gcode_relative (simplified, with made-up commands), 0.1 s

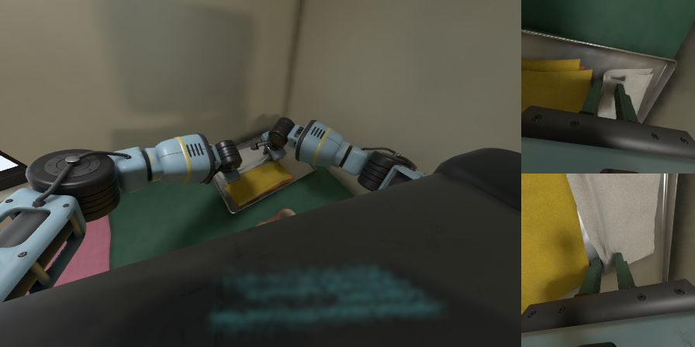R 595 -199 30, 36 9 -93, 90 24 38, 22. L 546 -10 31, 37 9 -92, 90 23 38, 22. Base. Camera 114 -21 608, 56 -17 -81, -29 -96 0

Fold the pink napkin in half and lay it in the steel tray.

T1 G91 G1 X-2.5 Y-0.3 Z4.5 A-0.2 B0.3 C0.0 S22.3
T2 G91 G1 X-3.0 Y-0.5 Z5.0 A-0.1 B0.2 C0.0 S22.4
